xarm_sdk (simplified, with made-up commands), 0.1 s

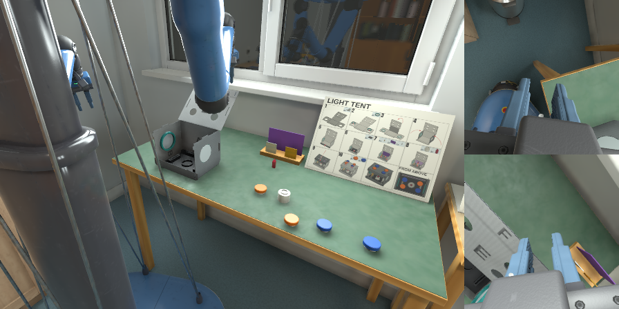R 611 -164 310, 36 3 -93, 61 -77 21, 26. L 392 347 230, 28 12 -95, 69 -71 12, 30. Base. Camera -435 -394 528, 87 17 -47, 20 -98 2
right.set_servo_cartesian([610.6, -164.0, 309.6, 167.3, -17.4, 42.3])
right.set_gripper_position(237)
left.set_servo_cartesian([391.8, 347.1, 229.7, 173.0, -16.5, 46.3])
left.set_gripper_position(269)
base.move(0.0, 0.0, 0.0)

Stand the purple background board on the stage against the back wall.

right.set_servo_cartesian([629.7, -211.2, 302.8, 164.9, -14.0, 49.2])
left.set_servo_cartesian([391.7, 346.9, 229.8, 173.0, -16.6, 46.3])
